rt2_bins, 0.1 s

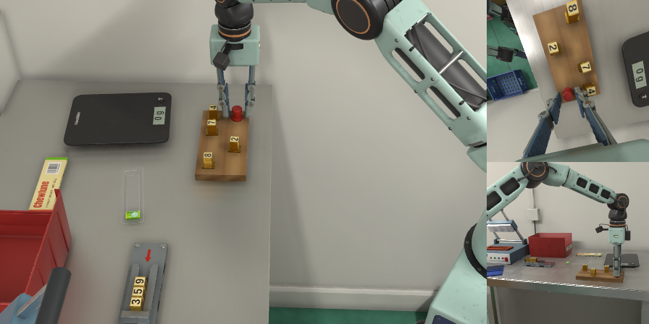R 642 -118 949, -1 0 -100, 85 53 -1, 33. Camera -2 787 1829, 42 -60 -68, -83 -56 -1

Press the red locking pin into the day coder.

0 128 128 128 128 128 128 234
